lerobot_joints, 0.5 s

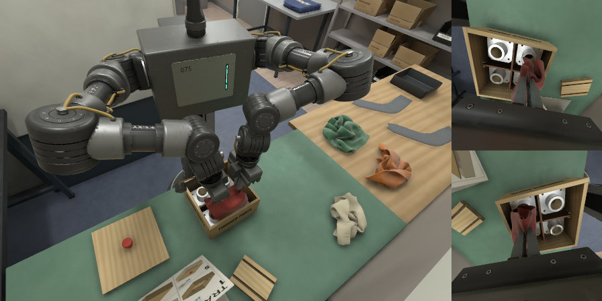R joints 107 18 -106 113 -65 11 85, 459 -78 1005, -3 14 -99, -98 -19 0, 4. L joints 108 6 -105 111 -64 8 116, 444 6 1007, 3 -14 -99, 98 18 1, 5. Torso joints 761. Base. Camera 773 -194 1639, -58 26 -77, 37 93 4
{"right_j1.pos": 107.0, "right_j2.pos": 17.6, "right_j3.pos": -106.1, "right_j4.pos": 113.4, "right_j5.pos": -65.2, "right_j6.pos": 11.2, "right_j7.pos": 85.4, "right_grip.pos": 4, "left_j1.pos": 107.9, "left_j2.pos": 6.2, "left_j3.pos": -105.1, "left_j4.pos": 111.3, "left_j5.pos": -64.2, "left_j6.pos": 8.0, "left_j7.pos": 116.0, "left_grip.pos": 4, "t1.pos": 760.9, "forward.pos": 0.0, "left.pos": 0.0, "turn_left.pos": 0.0}

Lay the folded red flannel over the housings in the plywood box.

{"right_j1.pos": 99.5, "right_j2.pos": 17.2, "right_j3.pos": -110.9, "right_j4.pos": 131.1, "right_j5.pos": -62.9, "right_j6.pos": -10.1, "right_j7.pos": 99.0, "right_grip.pos": 2, "left_j1.pos": 100.9, "left_j2.pos": -2.7, "left_j3.pos": -109.5, "left_j4.pos": 123.1, "left_j5.pos": -64.6, "left_j6.pos": -10.0, "left_j7.pos": 133.2, "left_grip.pos": 4, "t1.pos": 758.1, "forward.pos": 0.0, "left.pos": 0.0, "turn_left.pos": 0.0}
